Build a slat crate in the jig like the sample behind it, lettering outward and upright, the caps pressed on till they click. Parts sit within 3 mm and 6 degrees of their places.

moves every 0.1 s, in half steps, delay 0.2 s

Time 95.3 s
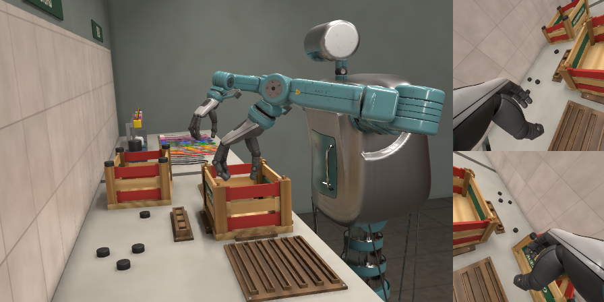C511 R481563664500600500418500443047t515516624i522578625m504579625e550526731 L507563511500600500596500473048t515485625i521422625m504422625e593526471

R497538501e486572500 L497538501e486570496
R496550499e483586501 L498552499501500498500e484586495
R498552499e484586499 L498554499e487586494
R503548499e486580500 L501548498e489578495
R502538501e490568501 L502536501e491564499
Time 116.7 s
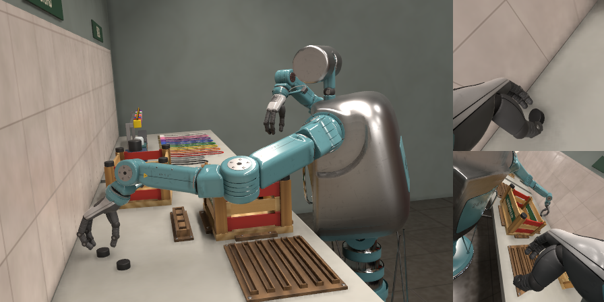C511 R550565687500600500437500422048t515515624i521578625m504578625e607556748 L414614537500600500600500492037t516478624i521427625m504425625e507568514

L500514500t499497500i500504500m500505500
Lt500497500i500505500m500505500
Lt500496500i500505500m500505500
Lt500501500i500505500m500501500
Lt500498500i500501500
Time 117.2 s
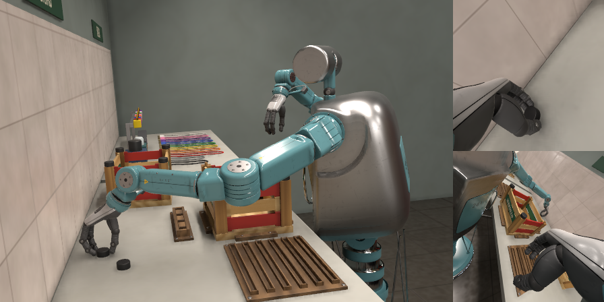C511 R550565687500600500437500422048t515515624i521578625m504578625e607556748 L414616537500600500600500491029t515476625i521433626m504432626e507569515

L500494500t501493498i500502499m500501499
L502488501t501491498i500502499m500502499
L509474511500502500500t501493499
L521460526500508500500i500504499m500503499
L541450551500514500500t500495499
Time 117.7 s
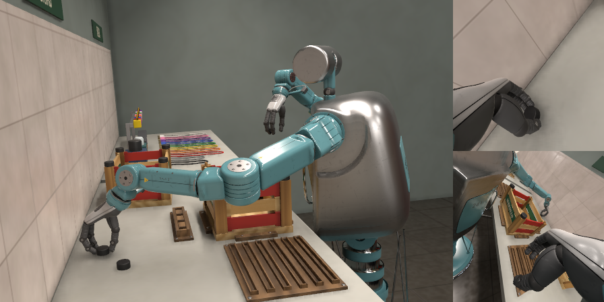C511 R550565687500600500437500422048t515515624i521578625m504578625e607556748 L415614538500600500600500491027t515474624i521433625m504431625e508568514

L560446573500520500500t500493499i500505499m500504499
L571446585501522498500
L573448589501524498500t500491498i499505499
L575450590501524498500t500490498i499505499
L574452592501526498500t500489497i499506498e499484497
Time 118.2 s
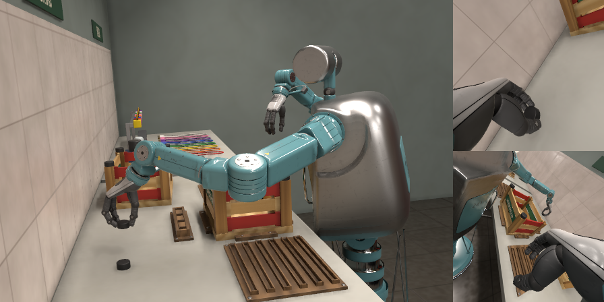C511 R550565687500600500437500422048t515515624i521578625m504578625e607556748 L432599558500600500596500472026t515475624i521434625m504432625e512564508

L574452592501526498500m501504499
L575452590501524498500
L575452590501524498500
L574452592500526500500
L572452591500526500500
